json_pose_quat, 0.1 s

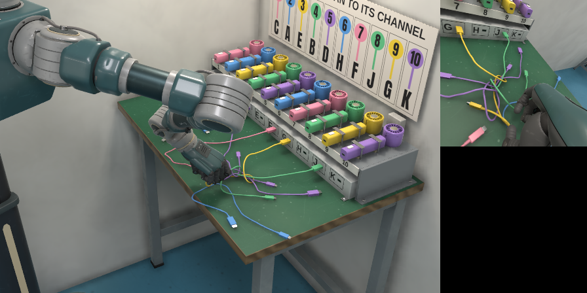R 379 -283 31, 17 14 -98, 37 -93 -7, 11, tips 17 28 106, 17 66 108, 7 43 74, -10 41 65, -22 39 60. Base. Camera -484 -1045 892, 64 54 -55, 65 -76 0
{"arm": {"position": [0.379, -0.283, 0.031], "rotation": [0.053, -0.977, -0.185, -0.096], "gripper": 0.011, "thumb": [0.017, 0.028, 0.106], "index": [0.017, 0.066, 0.108], "middle": [0.007, 0.043, 0.074], "ring": [-0.010, 0.041, 0.065], "little": [-0.022, 0.039, 0.060]}, "base": [0.000, 0.000, 0.000]}

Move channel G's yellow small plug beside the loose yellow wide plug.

{"arm": {"position": [0.402, -0.273, 0.041], "rotation": [0.051, -0.980, -0.164, -0.097], "index": [0.018, 0.065, 0.107], "ring": [-0.010, 0.040, 0.066], "little": [-0.021, 0.039, 0.059]}}
